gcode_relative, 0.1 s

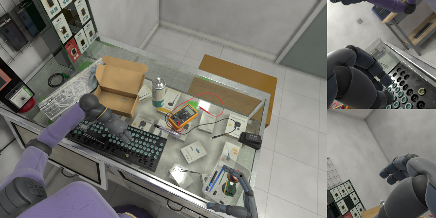R 445 -89 328, -24 96 -12, 89 27 37, 83, tips 17 -11 104, 26 92 107, 7 92 107. L 393 273 97, 7 -33 -94, -22 91 -34, 7, tips 17 -29 106, 26 -52 106, 7 -52 106. Camera 277 -20 855, 38 32 -87, 70 -72 4

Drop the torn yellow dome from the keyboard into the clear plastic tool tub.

T2 G91 G1 X-1.0 Y-1.3 Z-1.2 A0.9 B-0.2 C0.0 S6.8
